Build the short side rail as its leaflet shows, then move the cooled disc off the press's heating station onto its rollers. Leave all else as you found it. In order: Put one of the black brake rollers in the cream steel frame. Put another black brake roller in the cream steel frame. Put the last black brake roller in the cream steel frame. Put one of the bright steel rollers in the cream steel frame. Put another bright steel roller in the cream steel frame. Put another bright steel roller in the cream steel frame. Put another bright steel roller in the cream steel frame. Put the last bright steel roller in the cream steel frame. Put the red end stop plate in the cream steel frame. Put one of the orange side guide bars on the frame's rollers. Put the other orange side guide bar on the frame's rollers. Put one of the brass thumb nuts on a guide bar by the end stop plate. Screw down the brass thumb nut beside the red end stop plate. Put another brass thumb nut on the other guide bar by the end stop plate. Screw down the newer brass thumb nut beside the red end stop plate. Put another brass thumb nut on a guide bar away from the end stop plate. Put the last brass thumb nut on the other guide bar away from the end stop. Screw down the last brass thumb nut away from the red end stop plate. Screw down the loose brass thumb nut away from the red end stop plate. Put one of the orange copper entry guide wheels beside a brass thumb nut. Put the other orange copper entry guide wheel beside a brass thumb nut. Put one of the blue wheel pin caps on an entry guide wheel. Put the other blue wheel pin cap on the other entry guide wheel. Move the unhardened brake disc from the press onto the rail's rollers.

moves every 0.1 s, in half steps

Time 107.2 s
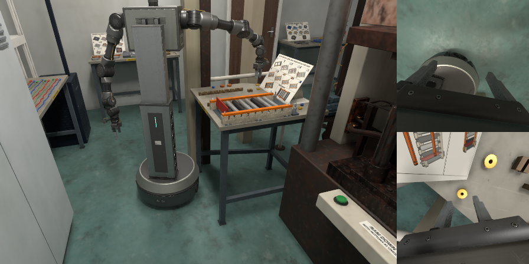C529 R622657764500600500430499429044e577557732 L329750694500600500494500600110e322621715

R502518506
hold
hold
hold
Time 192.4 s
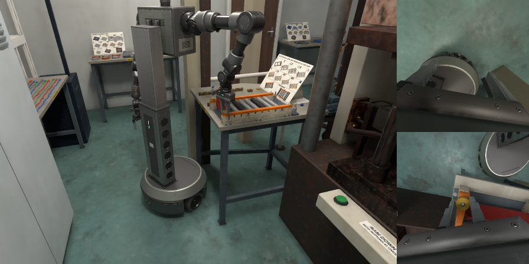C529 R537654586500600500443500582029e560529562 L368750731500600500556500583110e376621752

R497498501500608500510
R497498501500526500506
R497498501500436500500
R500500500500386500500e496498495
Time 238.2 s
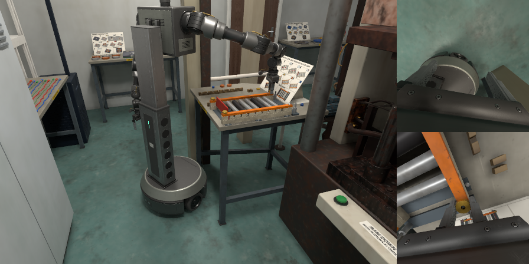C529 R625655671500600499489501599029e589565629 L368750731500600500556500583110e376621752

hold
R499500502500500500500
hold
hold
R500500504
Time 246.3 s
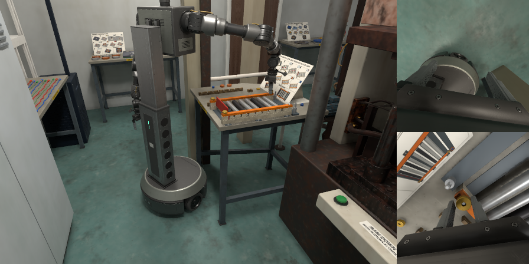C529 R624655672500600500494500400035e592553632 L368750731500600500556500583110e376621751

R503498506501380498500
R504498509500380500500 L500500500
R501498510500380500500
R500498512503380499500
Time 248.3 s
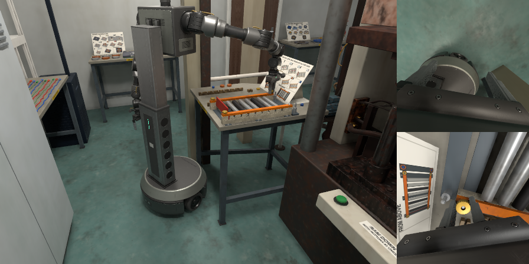C529 R626655670501600499421500439029e591558630 L368750731500600500557500582110e376621751

R488498521504622502500 L497502501
R491498520504620502500
R493498521504620500500e496514500
R493498521504622500500e497512501
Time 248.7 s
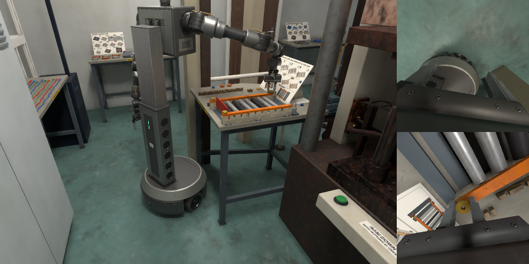C529 R625655670500600499402501519029e590561629 L368750730500600500556500583110e376621751

R496498520504620500500
R496498520504622500500
R496498520503622499500 L501500503
R498498520503620499500e496510503
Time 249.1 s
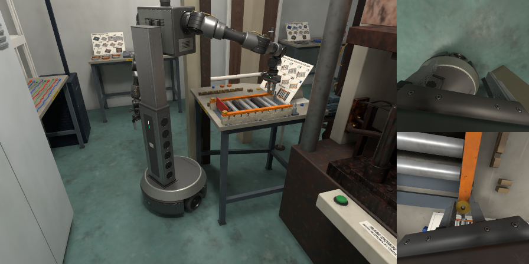C529 R625655670500600499450501587028e589565629 L368750731500600500556500583110e376621751

R499498518503614499500e499502502
R499498518503572499500
R500498516503530499500
R499498513 L501502503
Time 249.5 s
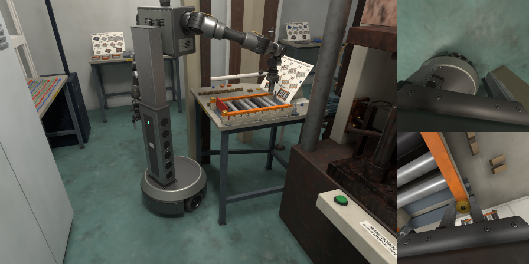C529 R625655671499600499490501600028e589565629 L368750731500600500556500583110e376621752

hold
R499498513503502499500
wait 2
R499500502500500500500
hold
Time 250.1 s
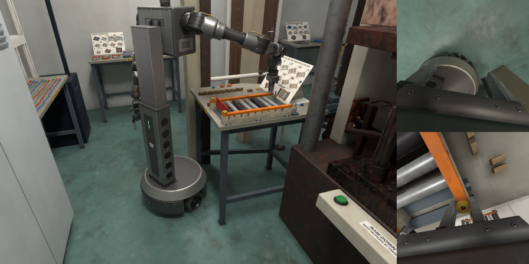C529 R625655671499600499491501600028e589565629 L368750731500600500556500583110e376621752

hold
hold
R500500500500500500500
hold
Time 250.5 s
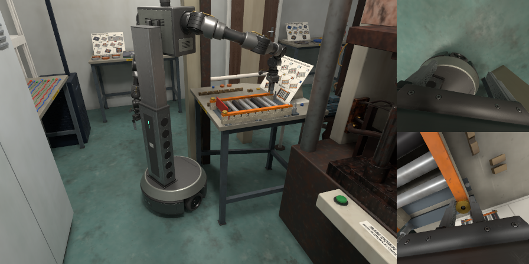C529 R625655671499600499490501600028e589565629 L368750731500600500556500583110e376621752

hold
hold
R501498507503454499510
R499498513503408499506
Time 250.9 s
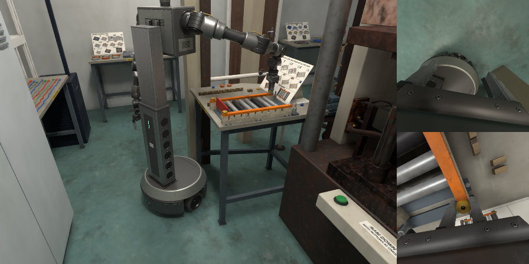C529 R625655671500600499480501598028e589565628 L368750731500600500556500583110e376621752

R498498515503384499500
R498498515503380499500
R500498512500378500500 L499500502
R499498511500378500500
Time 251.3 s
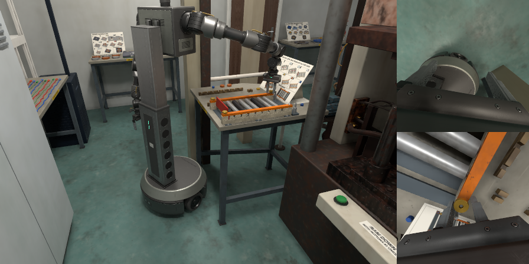C529 R625655671500600500414500551036e590562629 L368750731500600500556500583110e376621752

R498498508500378500500e506476506
R497500505502382501500
R499498502500380500500
R499500497500382500500
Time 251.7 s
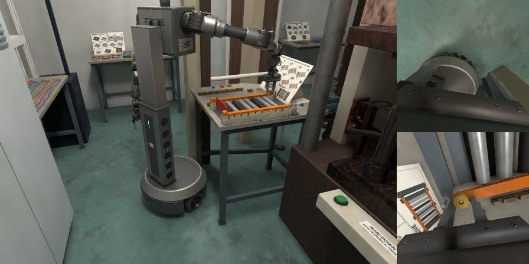C529 R625655673500600500406500467034e591558631 L368750731500600500556500583110e376621752

R500500496500380500500
R499500497500380500500
R500498500501382498500
R502498501501382498500
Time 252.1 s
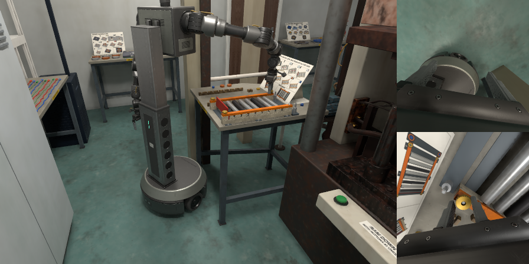C529 R624655672500600500464500407035e591555631 L368750731500600500556500583110e376621752

R505498503501382498500e506476510
R504500505500382500500
R502500508500380500500
R501500510501378498500
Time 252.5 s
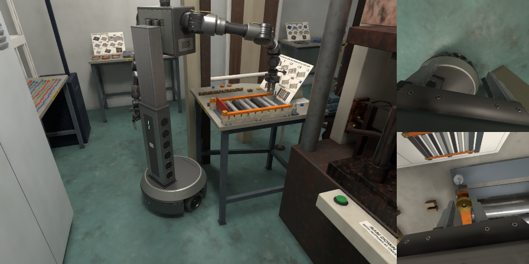C529 R625655671500600500545500411036e592551633 L368750731500600500556500583110e376621752

R500498512503380499500
R499498511502382501500
R498498508500382500500
R496498507500396500487
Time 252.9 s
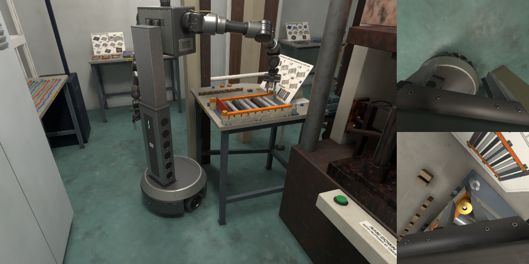C529 R625655672500600500597500476035e593547635 L368750731500600500556500583110e376621752

R498498503502476501500
R499498502502562501500
R497500496500610500500
R490500497499620502500
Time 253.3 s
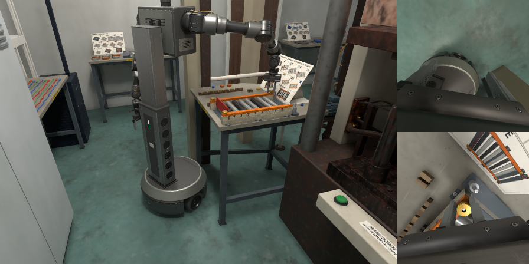C529 R626655673501600501591500458029e593548634 L368750731500600500556500583110e376621752

R487500499499624502500
R484500500501622503491
R482500504501622503500
R481500505501622503500
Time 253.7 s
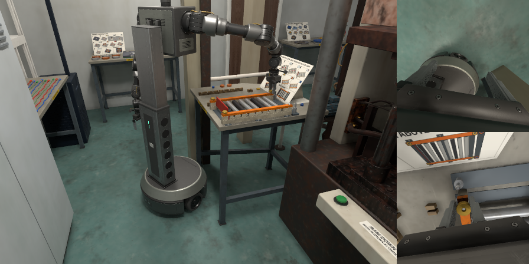C529 R627655671501600500526500403029e592552632 L368750731500600500556500583110e376621752

R480500512503620504500
R481500514503620504500
R481498517503622504500 L497502501
R485498519504622502500
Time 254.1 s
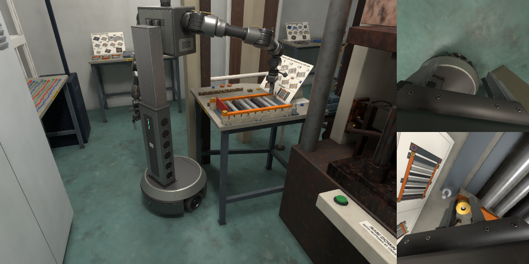C529 R626655670501600499444500417029e591557630 L368750731500600500557500582110e376621752

R488498518504618502500
R489498519504620502500e496516503
R491498520504620502500e496514503
R494498519504620502500e495516502
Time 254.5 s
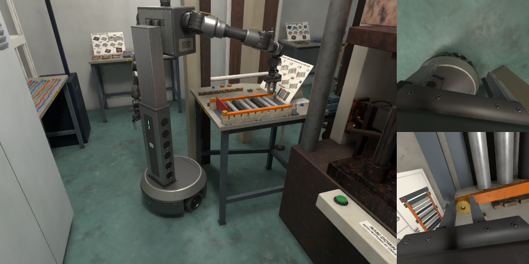C529 R625655670500600499401500487029e590560629 L368750731500600500556500583110e376621752

R494498519504622500500e496518500
R494498519503622499500e494516499
R496498520503620499500
R497498519504622500500
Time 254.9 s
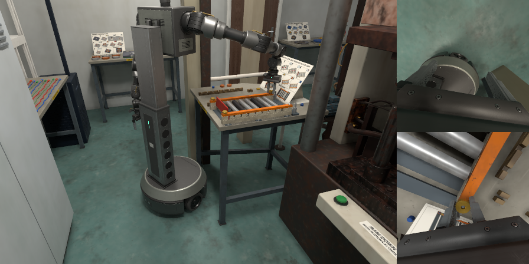C529 R625655670500600499426501567029e589563629 L368750731500600500556500583110e376621752

R497498519503620499500e494512499
R497498517503612499500e499504502
R497498517503574499500e499500502
R498498515 L501502503
